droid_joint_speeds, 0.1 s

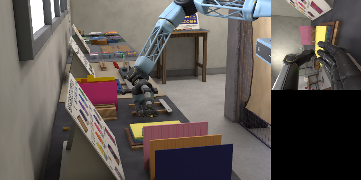R joints 32 78 40 93 31 57 41, 659 223 85, -25 93 -25, 5 -25 -97, 6, tips 0 -15 175, 30 14 178, 0 14 178, -30 18 179. Torso joints 587. Camera 561 1594 526, 11 -96 -26, -99 -10 -2

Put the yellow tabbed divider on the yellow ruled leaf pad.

[0.02, -0.58, 0.14, 0.10, -0.68, -0.38, 0.79, 0.95, 0.000, 0.000, 0.000, 0.000, 0.000, 0.000, 0.000, 0.000, 0.000, 0.000, 0.000, 0.000, -0.006]
